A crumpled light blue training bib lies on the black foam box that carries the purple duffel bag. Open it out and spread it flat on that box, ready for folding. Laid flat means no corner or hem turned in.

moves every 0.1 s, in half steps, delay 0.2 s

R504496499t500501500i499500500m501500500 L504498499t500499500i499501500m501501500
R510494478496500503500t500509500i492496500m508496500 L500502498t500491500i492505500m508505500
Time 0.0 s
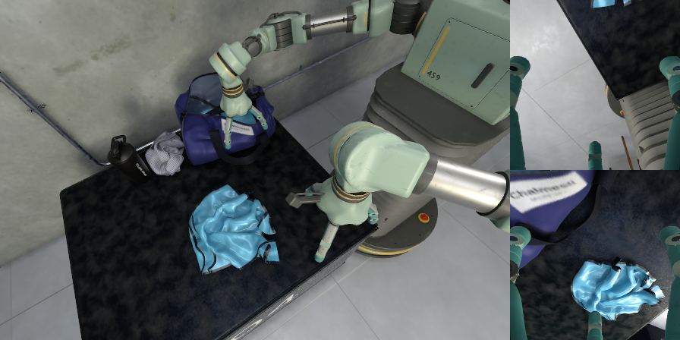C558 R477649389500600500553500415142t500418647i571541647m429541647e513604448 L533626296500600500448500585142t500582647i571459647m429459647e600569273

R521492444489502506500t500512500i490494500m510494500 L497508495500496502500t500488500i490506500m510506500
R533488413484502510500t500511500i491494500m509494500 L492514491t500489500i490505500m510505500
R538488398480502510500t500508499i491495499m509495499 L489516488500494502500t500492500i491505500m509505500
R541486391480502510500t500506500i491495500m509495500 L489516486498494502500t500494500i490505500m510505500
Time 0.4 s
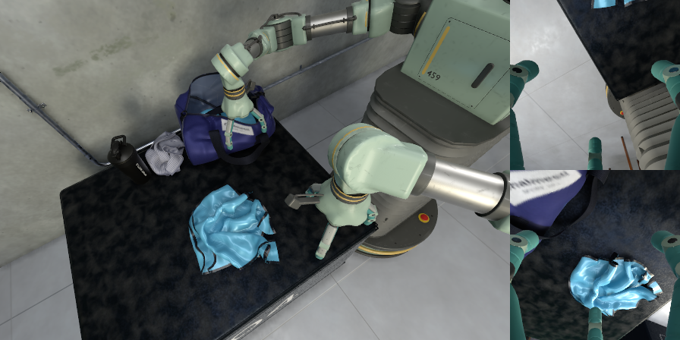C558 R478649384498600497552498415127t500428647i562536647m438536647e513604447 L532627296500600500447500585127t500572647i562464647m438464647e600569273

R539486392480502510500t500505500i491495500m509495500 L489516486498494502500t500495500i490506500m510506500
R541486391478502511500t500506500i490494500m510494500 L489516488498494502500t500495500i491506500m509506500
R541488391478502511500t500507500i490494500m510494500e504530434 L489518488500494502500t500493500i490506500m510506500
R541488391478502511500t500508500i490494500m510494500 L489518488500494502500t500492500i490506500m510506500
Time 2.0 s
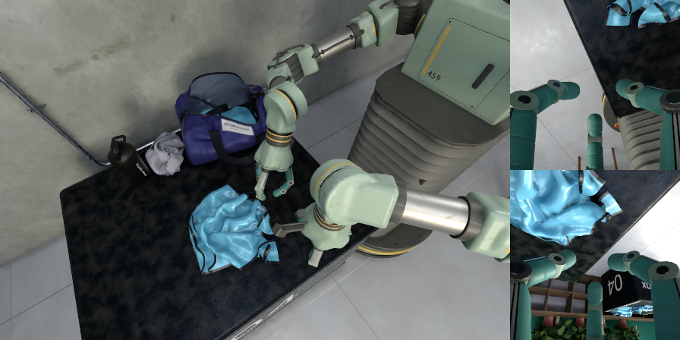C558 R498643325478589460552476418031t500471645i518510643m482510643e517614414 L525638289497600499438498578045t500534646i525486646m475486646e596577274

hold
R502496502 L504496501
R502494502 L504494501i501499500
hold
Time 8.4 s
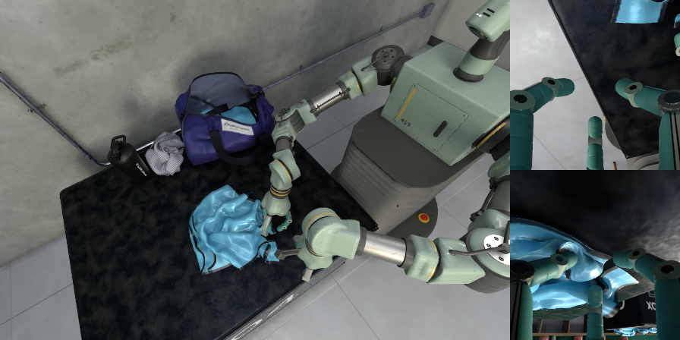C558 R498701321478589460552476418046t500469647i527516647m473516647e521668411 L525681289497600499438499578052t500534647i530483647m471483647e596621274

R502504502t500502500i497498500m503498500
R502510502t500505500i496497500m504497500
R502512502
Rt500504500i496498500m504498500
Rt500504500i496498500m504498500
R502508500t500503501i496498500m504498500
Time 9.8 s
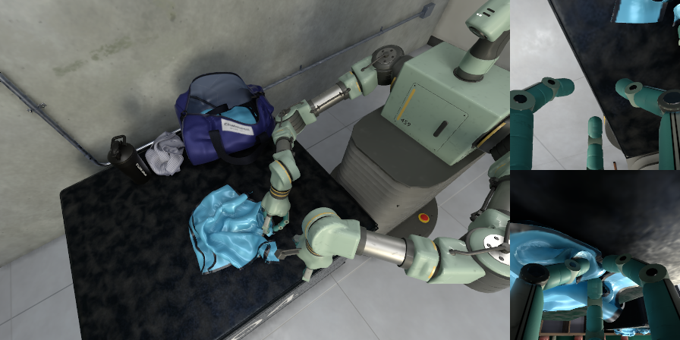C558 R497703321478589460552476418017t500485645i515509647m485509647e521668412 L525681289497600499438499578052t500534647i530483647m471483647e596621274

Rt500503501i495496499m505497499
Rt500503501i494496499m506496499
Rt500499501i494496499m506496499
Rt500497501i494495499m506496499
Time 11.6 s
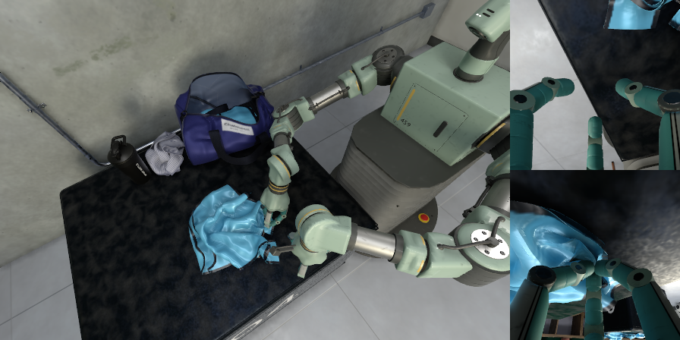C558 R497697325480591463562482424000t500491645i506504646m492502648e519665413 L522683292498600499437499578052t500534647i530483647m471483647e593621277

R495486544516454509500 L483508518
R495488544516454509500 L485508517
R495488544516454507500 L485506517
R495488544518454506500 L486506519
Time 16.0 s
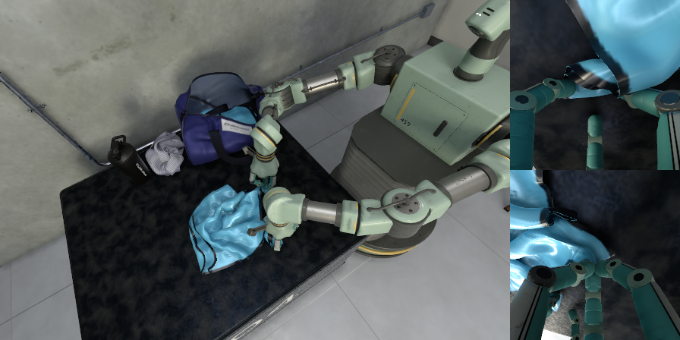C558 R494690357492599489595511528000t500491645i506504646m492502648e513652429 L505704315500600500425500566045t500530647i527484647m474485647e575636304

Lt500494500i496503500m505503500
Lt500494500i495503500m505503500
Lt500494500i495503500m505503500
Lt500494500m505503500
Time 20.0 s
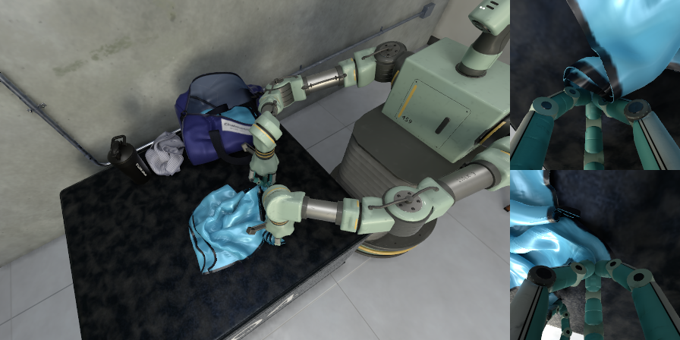C558 R493685357492599489595511528000t500491645i506504646m492502648e513649429 L505699315500600500425500566000t500505647i510493647m496496648e575633304

R502450500e501456496 L504450499e497456507
R502450500e501456496 L504450499e497456507
R502450500e501456496 L504452499e497458507
R502450500e501456496 L504452499e497458507
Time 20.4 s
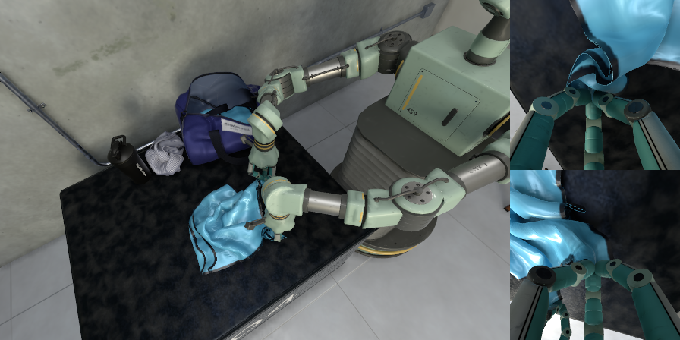C558 R494676357492599489595511528000t500491645i506504646m492502648e513639429 L505690315500600500425500566000t500505647i510493647m496496648e575623304

R502452500e501458496 L504454499e498460509
R502452500e501458496 L504452499e498460509
R502450500e501456496 L504450501e498458509
R502448500e501456496 L504448501e498456509
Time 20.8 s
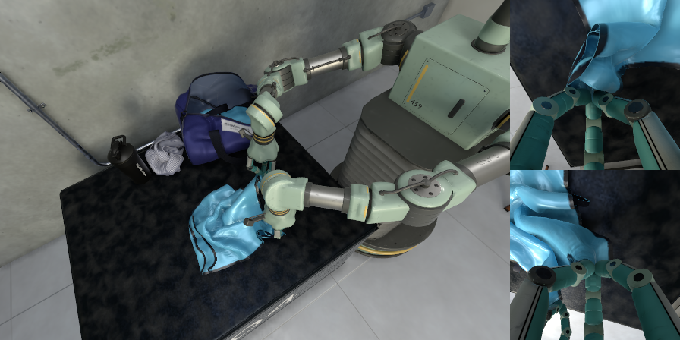C558 R493668357492599489595511528000t500491645i506504646m492502648e513632429 L505682315500600500425500566000t500505647i510493647m496496648e575616304

R504450499e501456496 L504450501e498456509
R504454499e503460495 L504456499e498460509
R504468499e505472495 L504468499e496468509
hold
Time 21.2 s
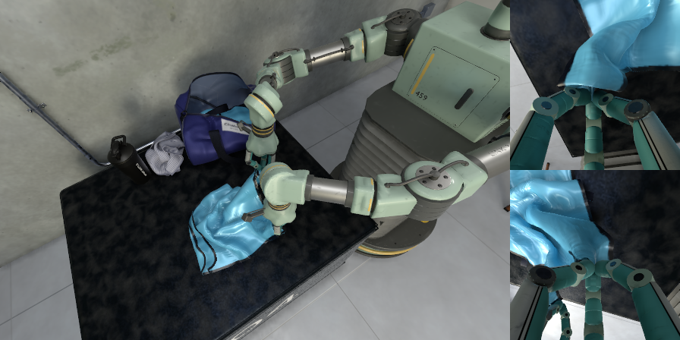C558 R493660357492599489595511528000t500491645i506504646m492502648e513624429 L505674315500600500425500566000t500505647i510493647m496496648e575608304

L504492501
hold
R502494500
hold
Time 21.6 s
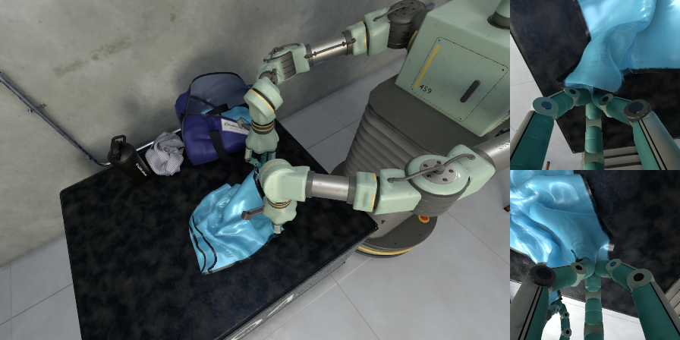C558 R494658357492599489595511528000t500491645i506504646m492502648e513620429 L505672315500600500425500566000t500505647i510493647m496496648e575604304

hold
hold
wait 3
R470472494495498513500 L488464482495500515500
R436448487489494525500 L470430463490500529500
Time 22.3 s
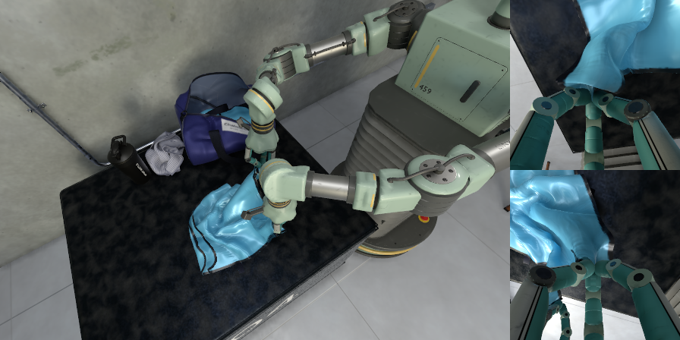C558 R493657357492599489595511528000t500491645i506504646m492502648e513620429 L505672315500600500425500566000t500505647i510493647m496496648e575604304

R410428482485492534500 L454402448484498540500
R402420482485492538500 L450396445483498544500
R400420482484492540500 L448394446483498546500
R398420483484492540500 L448396446483500546500
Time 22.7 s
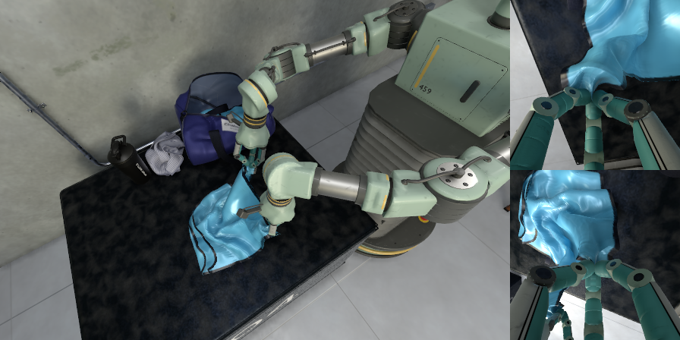C558 R483650355480596483592524530000t500491645i506504646m492502648e513619428 L499661309485599494425493566000t500505647i509493647m496496648e577599299

R398420481484492540500 L448394446483500546500
R400420480484492540500 L448394446483500546500
R402418480484492540500 L448396446483500546500
R403418477484492540500 L446396448483500546500e515490483
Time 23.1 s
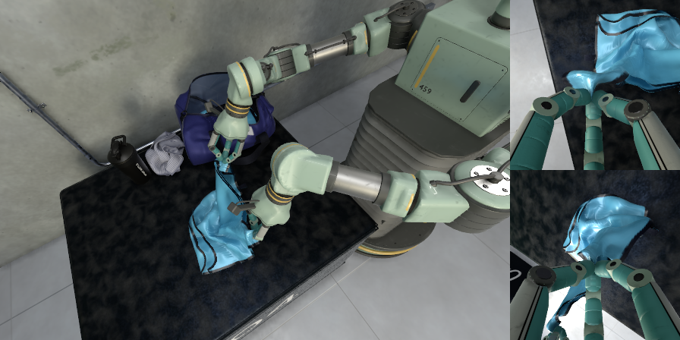C558 R465637352461588473583546531000t500491645i505505646m492502648e513618425 L489644300460590484429480567000t500505647i509493647m496496648e581592292

R407416475484492540500 L446398448483500546500i463523465
R412414471484494540500 L445398450483500546500m538524459
R418410468482496541500 L443398453483500546500
R421408465482498541500 L442398455484502548500
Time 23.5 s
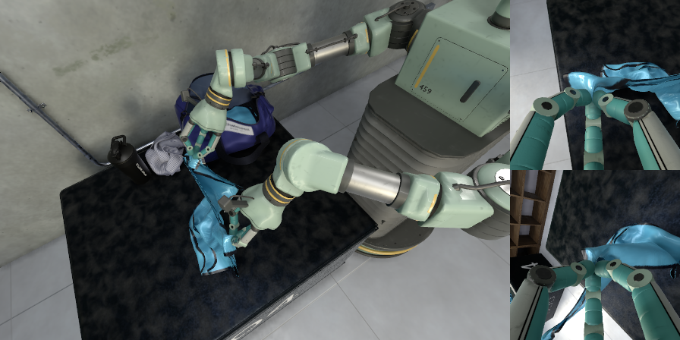C558 R448624348445575464570565529000t500491644i505505646m492502648e513615422 L479627291438575476435469570000t500505647i509493647m497496648e584588288

R425408465482498541500 L442398457484502548500
R429406462482498541500 L442400457486504548500
R432406459484498540500 L440400459485504546500
R432404459484500540500 L440402459485504546500
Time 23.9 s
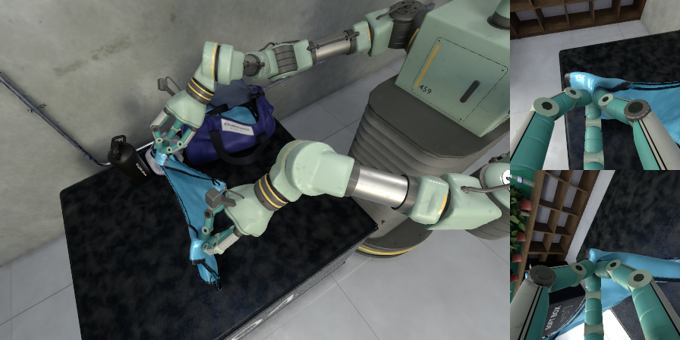C558 R434609342431557456553582523000t500491644i505505646m492502648e513610417 L468610283421554471446460574000t500505647i509493646m497496648e584587288

R434404457482500539500 L439402462484502548500
R437410462483500536500 L443408463485502546500
R457434472487500527500 L462434473489502533500
R479462486
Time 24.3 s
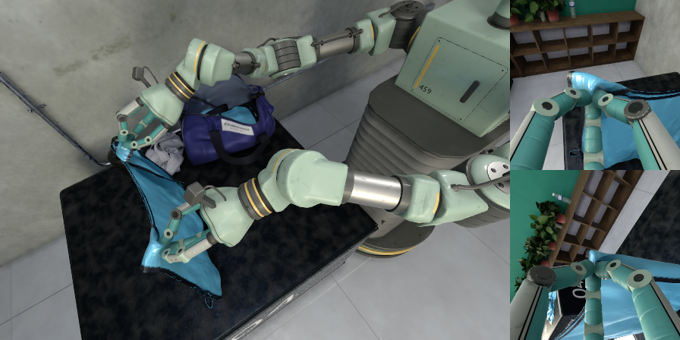C558 R422594334421537451534593515000t500491644i505505646m492502648e513602410 L457594276409529469459453578000t500505647i508493646m497495648e581588292

L499484496
hold
Ri475476470
Rt500524483i480478474
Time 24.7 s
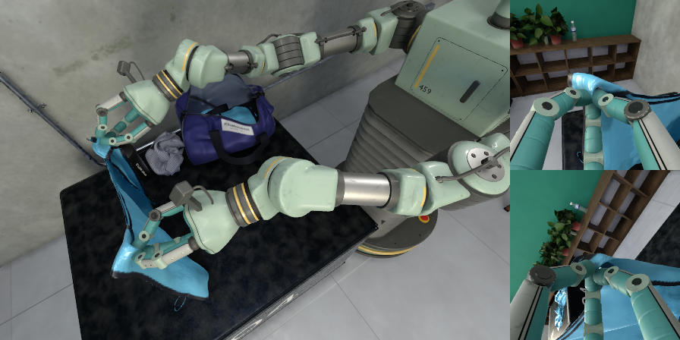C558 R417587332418528450526596511001t500492644i495507643m491500647e515597405 L452587273407518469464452580000t500505647i508493646m497495648e577588299

Rt500513490i489481483m530500476
Rt500510493i492480486m528501480
Rt500510493i491479485m531500477
Rt500486510i522495513m501517506 L511496502
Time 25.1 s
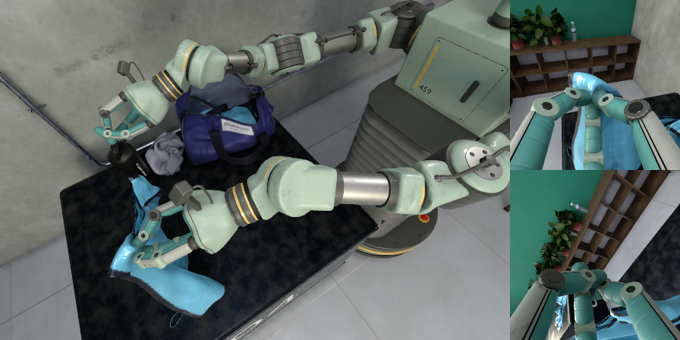C558 R417587332418528450526596511013t500507636i481506633m498483639e515597405 L452587273407518469464452580000t500505647i508493646m497495648e577588300

Rt500487510i524496513m500518505
hold
hold
hold
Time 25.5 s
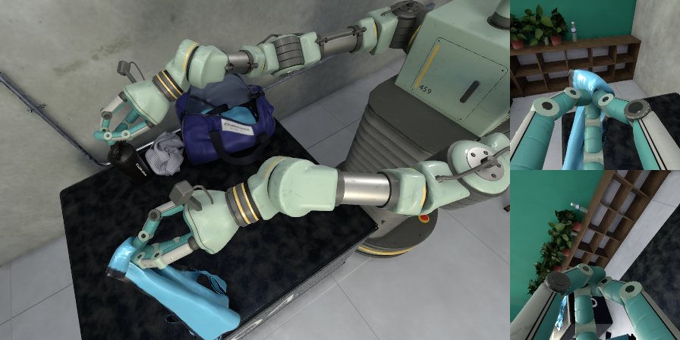C558 R417587332418527450526596511006t500503642i486506639m491488645e515597405 L452587273407518469464452580000t500505647i508493646m497495648e577588300

Rt500495503i516496507
hold
hold
Rt500497501i513495505m508510500
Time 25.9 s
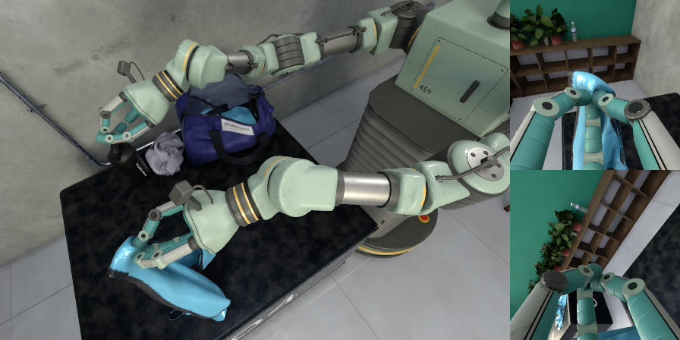C558 R417587332418528450526596511002t500500645i489507640m490491646e515597405 L452587273407518469464452580000t500505647i508493646m497495648e577588300

hold
Ri512495505m509509500
Rm509509499
hold
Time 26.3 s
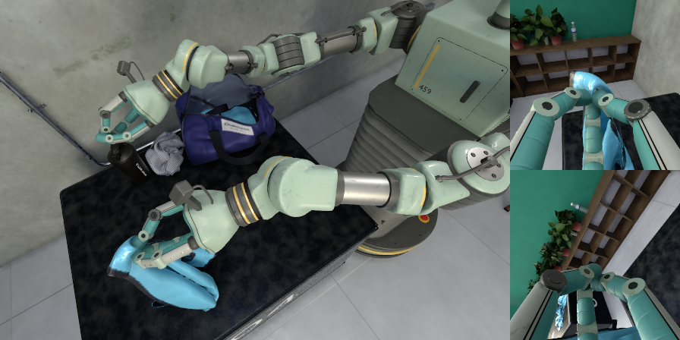C558 R417587332418528450526596511001t500500644i490507640m490491646e515597405 L452587273407518469464452580000t500505647i508493646m497495648e577588300

hold
hold
Ri511495504m510509499
hold
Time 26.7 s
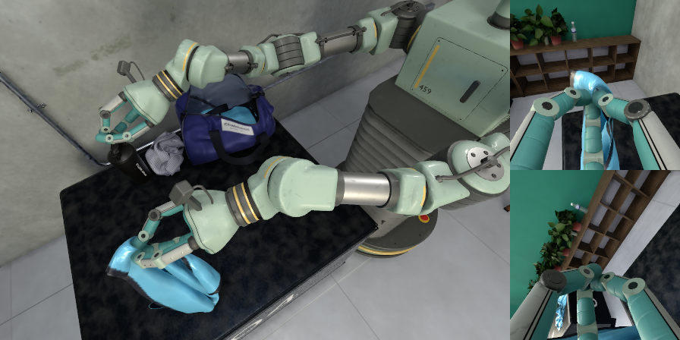C558 R417587332418528450526596511001t500500644i490507640m490491646e515597405 L452587273407518469464452580000t500505647i508493646m497495648e577588300

hold
hold
hold
hold
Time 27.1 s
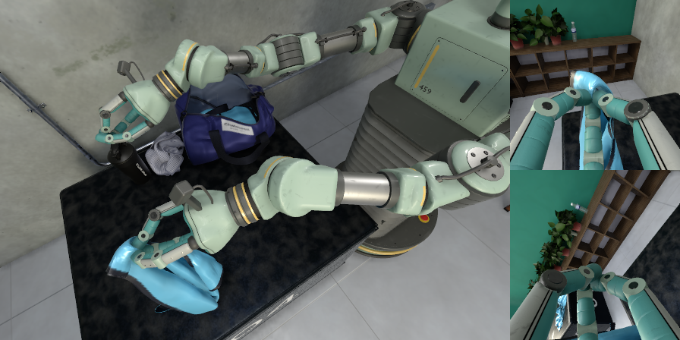C558 R417587332418528450526596511001t500500644i490507640m490491646e515597405 L452587273407518469464452580000t500505647i508493646m497495648e577588300

hold
hold
hold
hold
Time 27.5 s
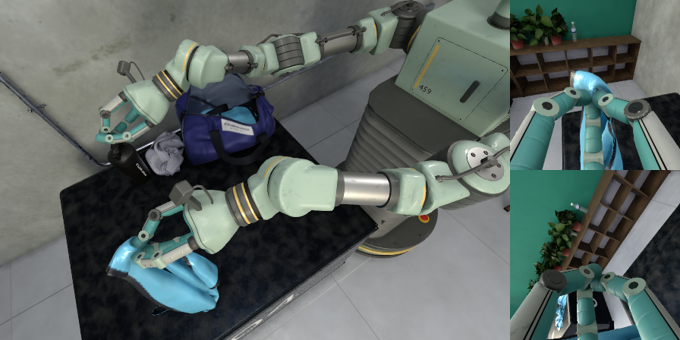C558 R417587332418528450526596511001t500500644i490507640m490491646e515597405 L452587273407518469464452580000t500505647i508493646m497495648e577588300

hold
hold
Ri511496505
Rt500497501
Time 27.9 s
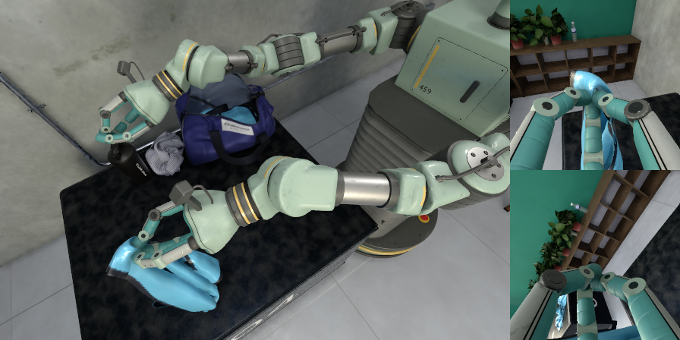C558 R417587332418528450526596511001t500500644i490507640m490491646e515597405 L452587273407518469464452580000t500505647i508493646m497495648e577588300

hold
hold
Ri510496504m510508499
L509498502
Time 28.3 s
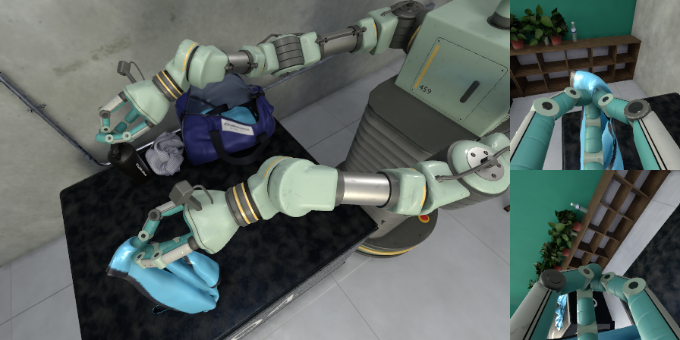C558 R417587332418528450526596511001t500500644i490507640m490490646e515597405 L452587273407518469464452580000t500505647i508493646m497495648e577588300

hold
hold
hold
hold
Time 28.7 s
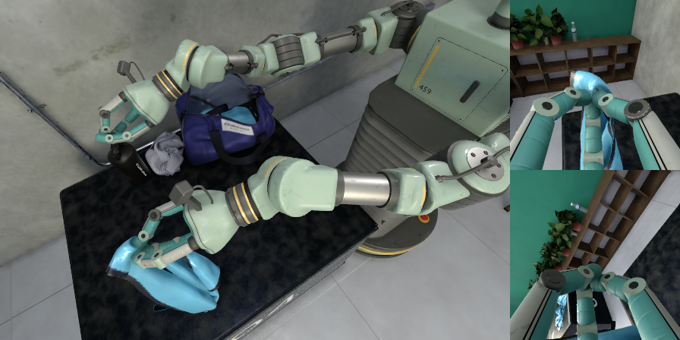C558 R417587332418528450526596511002t500499644i490506640m490490646e515597405 L452587273407518469464452580000t500505647i508493646m497495648e577588300

hold
hold
hold
Rt500497501
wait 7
Rt500497502
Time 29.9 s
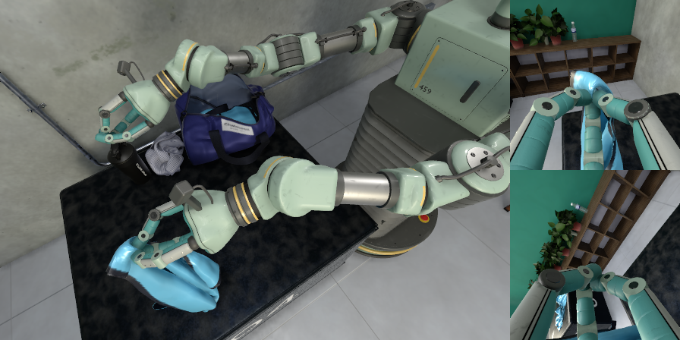C558 R417587332418528450526596511002t500499644i490506640m490490646e515597405 L452587273407518469464452580000t500505647i508493646m497495648e577588300

Ri510497505
hold
Rt500496501i510497504
hold
hold
hold
R506496501
Re502488498
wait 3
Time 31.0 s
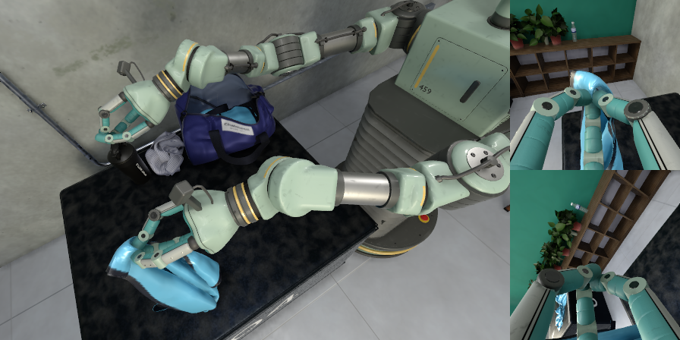C558 R417587332418528450526596511002t500499643i490506639m490490645e515596405 L452587273407518469464452580000t500505647i508493646m497495648e577588300

hold
Ri509498505
hold
hold
Rt500496502
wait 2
Re501488496
R506496501
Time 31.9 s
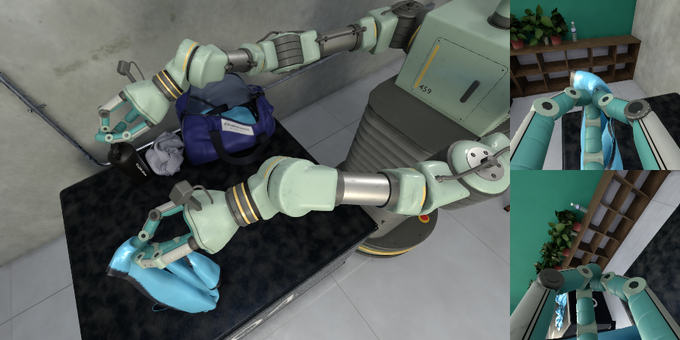C558 R417587332418527450526596511002t500499643i490506640m490490645e515596406 L452587273407518469464452580000t500505647i508493646m497495648e577588300

R513502501497502496500t500495502i507503505m507505499e499490506
R540530498483506485500t500483504i517509507m499510501e491526526 Le495500507
R570562493470510472500t500467505i534518508m482520503e490566541
R592586491459512462500t500459504i541522505m473526502e493594544
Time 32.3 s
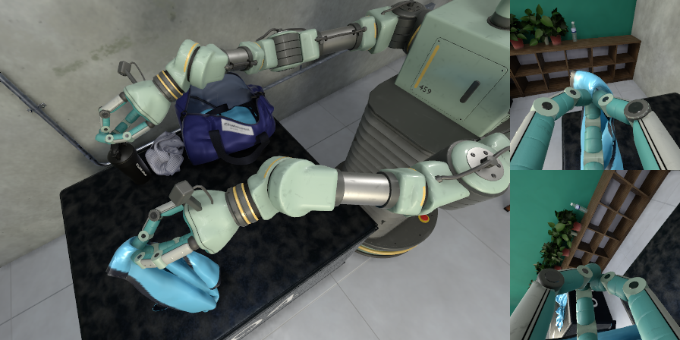C558 R417588332418528450527596510003t500498644i491507640m490489645e514595407 L452587273407518469464452580000t500505647i508493646m497495648e577588300

R598592492454514458500t500467500i535513501m475525500
R600592491452516457500i522505499
R602594489452516455500t500493499i511499499
R602594489452516455500t500499500
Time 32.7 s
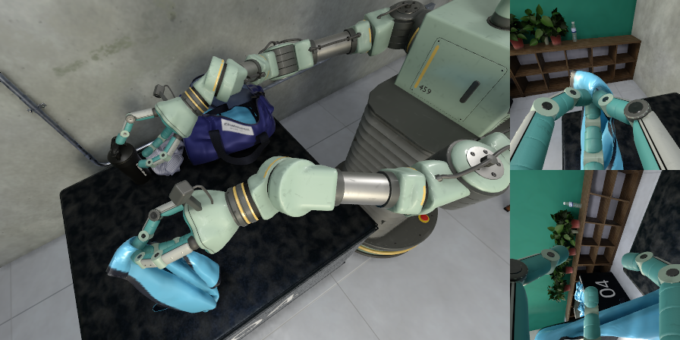C558 R431602330421533449546588486067t500456647i533526647m465516647e513607415 L452587273407518469464452580000t500505647i508493646m497495648e577588300

R601594485452516455500t500501500i501499500m499502500
R600594481452518455500i500499500
R599594473451520453500i500499500
R597594467451522453500t500501500i500499500
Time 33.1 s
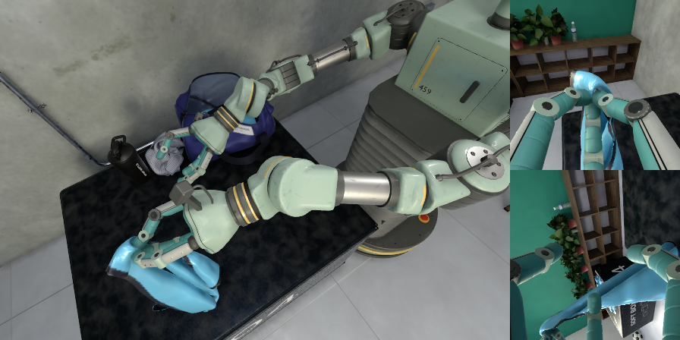C558 R447618328425538446563567460076t500453647i539525647m461522647e515624418 L452587274407518469464452580000t500505647i508493646m497495648e577588300

R596592459453522451500i500499500
R594590454453524451500
R591588446455526450500t500501500i500499500
R590586440455528450500
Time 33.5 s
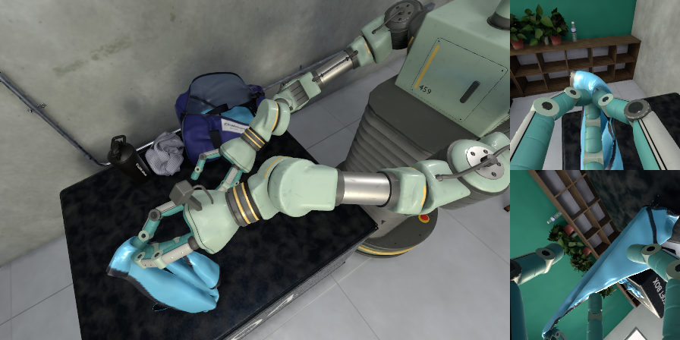C558 R463634322430543443571534438076t500453647i540524647m461523647e523641415 L452587273407518469464452580000t500505647i508493646m497495648e577588300

R588586434455530450500e591574426
R588584432454530448500e597568425
R586584431454530448500
R586584431456530448500
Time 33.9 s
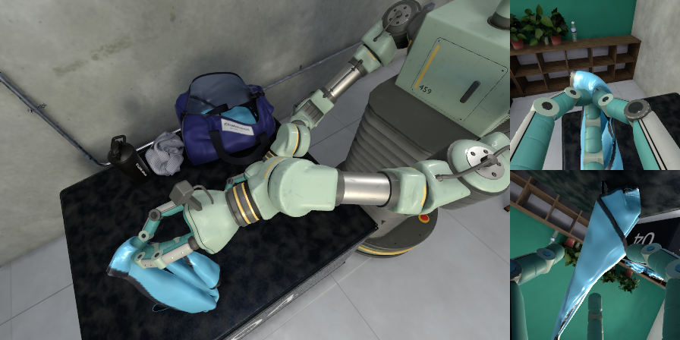C558 R478649312434548442564496423075t500454647i540523647m461523647e535655405 L452587273407518469464452580000t500505647i508493646m497495648e577588300

R586586431456530448500
R586584431457530450500
R579578436460528453500e570524463
R556552456471518467500e537512482
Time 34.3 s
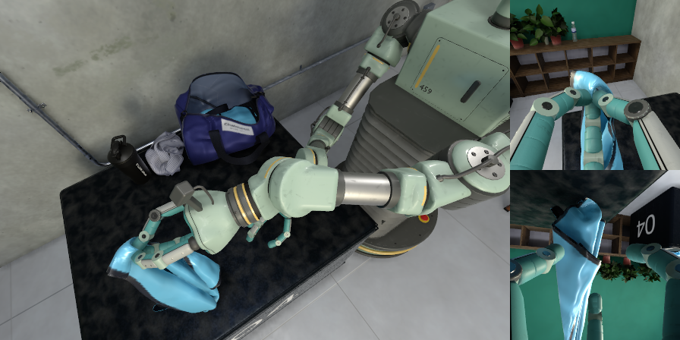C558 R491663301439552441543459420075t500454647i540523647m461523647e552664394 L452587273407518469464452580000t500505647i508493646m497495648e577588300

R530526479484510483500e511504496
hold
hold
hold
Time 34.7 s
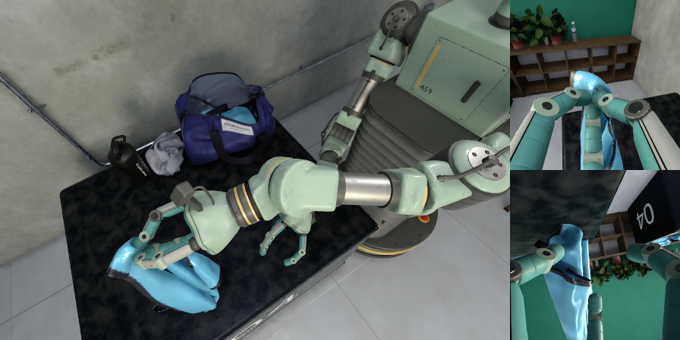C558 R500672294442553439525440424075t500454647i540523647m461523647e561668389 L452587273407518469464452580000t500505647i508493646m497495648e577588300

hold
Re481492506
R500496500e461484516
Re442476524
R500498502e432470528
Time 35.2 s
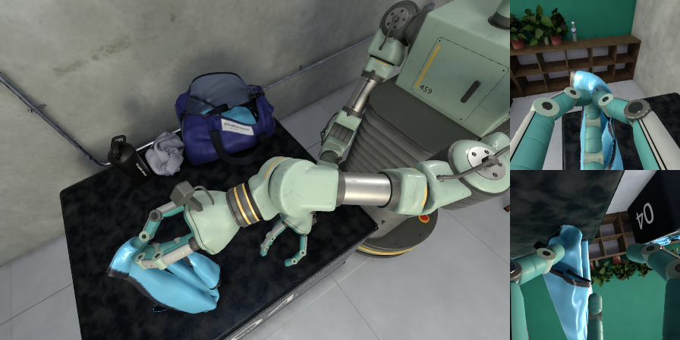C558 R500672293442553439525440424075t500454647i540523647m461523647e561668390 L452587273407518469464452580000t500505647i508493646m497495648e577588300

Re430466529
Re430460527
Re432456525
R501496504498500500500t500504500i497498500m504498500e437456523
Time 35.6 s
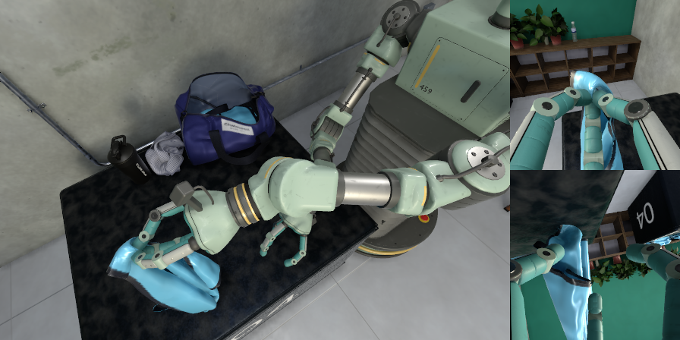C558 R500672293441553439525440424075t500454647i540523647m461523647e551664394 L452587273407518469464452580000t500505647i508493646m497495648e577588300

R501486512488500502500t500510500i491494500m505497500e458476531
R501474522477502505500t500505500e478502543 L507494505
R502464528467504507500t500506500i496497500m505497500e497522552 L509490506504500501500
R503462532461504510500t500503499i497499499m504498499 L510484510509500502500
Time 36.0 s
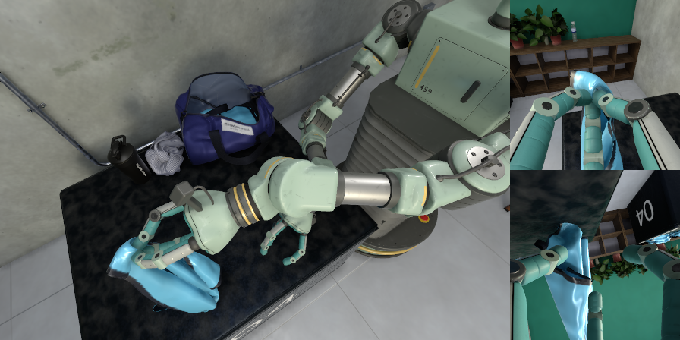C558 R500671294441550437526438426065t500460647i535520647m464521647e542658398 L452587273407518469464452580000t500505647i508493646m497495648e577588300

R502460530459504511500t500510498i490495497m511493497 L513476516515498505500
R500460531459504511500t500503499i497498499m503498499 L516466519522498508500
R502460530461504510500t500499501i501501501m499500501 L520454526533496509500
R500460531461504510500t500496501i504502502 L523440532541496512500
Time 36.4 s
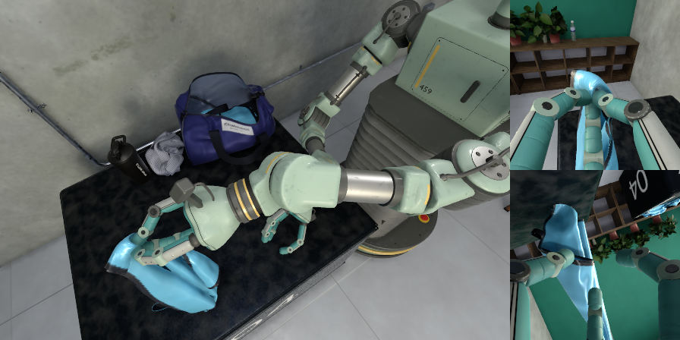C558 R500665299437533430527425440048t500468646i527516645m472516645e542662407 L453585275406518470465447577000t500505647i508493646m497495648e578587299

R502460530461504510500 L527426539550496516500
R500460531459504511500 L530416545557496519500
R500460531459506511500 L531406551565494519500e510458500
R500460529459506511500 L533400552570494520500
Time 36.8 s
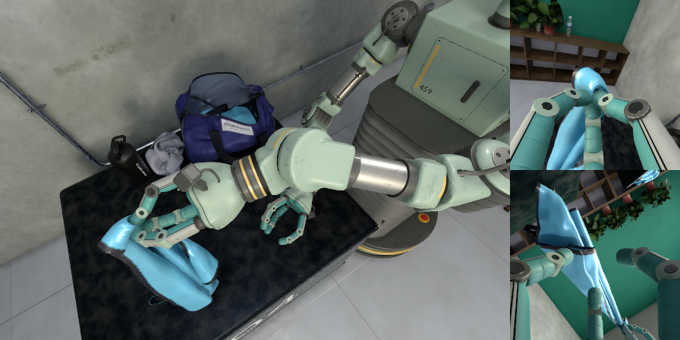C558 R500658303434514426530415457054t500464647i530518647m469517647e546668414 L456575280406518472468428561000t500505647i508493646m497495648e580583296

R502460528459504511500 L534396556574494521500e510446508
R502460528459504511500 L534396556574494521500e509448512
R502462528461504510500 L534398554572494520500
R502460528461506510500e561530487 L531404553567494519500
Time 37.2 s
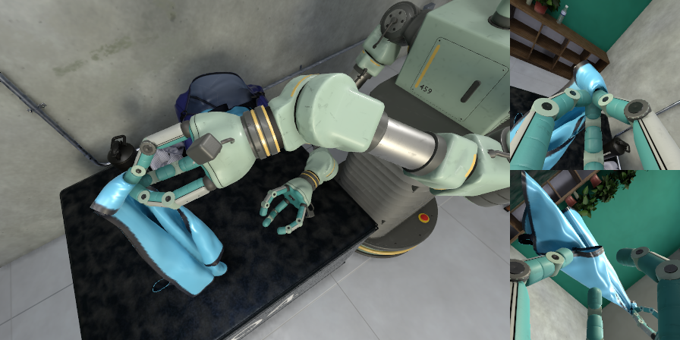C558 R499652308432493427534409477055t500464647i530518647m469517647e553674417 L461559288405518476476407527000t500505647i508493646m497496648e582576295

R500462531461506510500e556524484 L528414545559494518500e505458522
R500462529461506510500e544518485 L525424540552494516500e504460520
R500462529461506510500e528510488 L521438532544496513500e504468518
R502460528461504510500 L518450527535498511500
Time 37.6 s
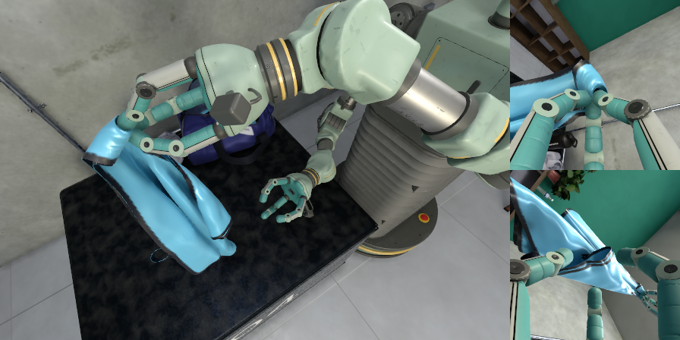C558 R499645313431473433539408497055t500464647i530518647m469517647e563679416 L465544296404516479486402490000t500505647i507492646m497496648e583568298

R501460526459504511500 L514462519526498507500i466524466
R501458526459504511500 L509474514517498505500
R501458526459504511500 L508482511511498504500
R503458526461504510500
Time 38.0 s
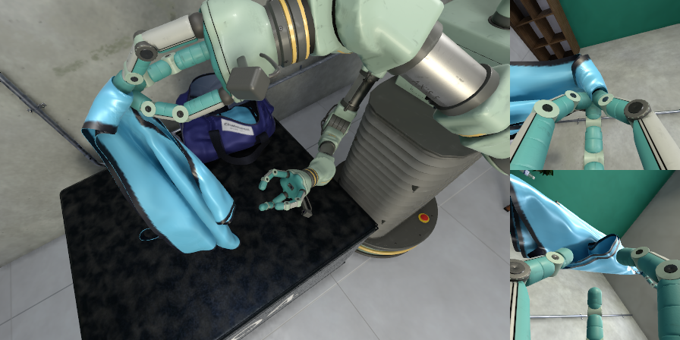C558 R499639318431456443543411515055t500464647i530518647m469517647e567681415 L467536301403515480492405470000t500505647i505491646m497496648e584563300

R502468520471502508500
hold
hold
hold
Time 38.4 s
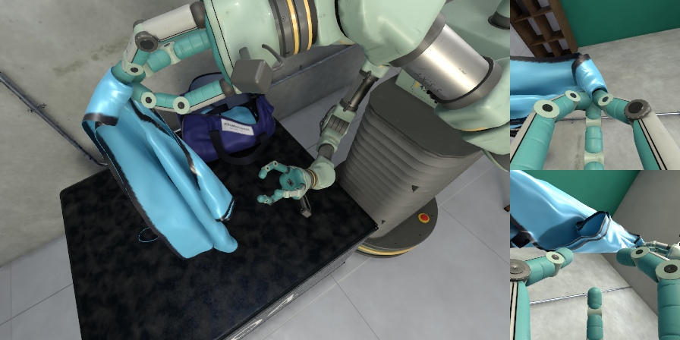C558 R499633322432442454548418531055t500464647i530518647m469517647e565680413 L468535302403514480493406467000t500505647i505491646m497496648e584562301

R502496502
hold
hold
hold
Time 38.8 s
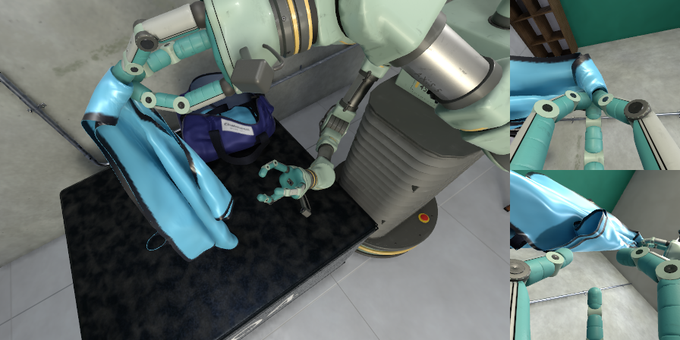C558 R499632322433441455549419533055t500464647i530518647m469517647e564679413 L468535301403514480493406467000t500505647i505491646m497496648e584562301

hold
hold
hold
hold
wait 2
